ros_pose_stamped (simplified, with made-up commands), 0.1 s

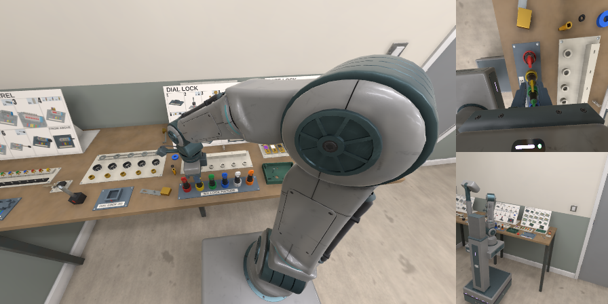R 344 218 84, 2 -1 -100, 100 1 2, 22. Base. Head -7 46. Camera 4 141 563, 69 -8 -72, -11 -99 0
pose: {position: {x: 0.3442, y: 0.2177, z: 0.0837}, orientation: {x: 0.704, y: 0.711, z: 0.005, w: 0.011}}
gripper: {position: 0.0223}
base: {forward: 0.0000, left: 0.0000, turn_left: 0.000}
head: {pan: -0.115, tilt: 0.808}

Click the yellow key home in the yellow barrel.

pose: {position: {x: 0.3442, y: 0.2179, z: 0.1007}, orientation: {x: 0.704, y: 0.710, z: 0.006, w: 0.011}}
head: {pan: -0.114, tilt: 0.808}
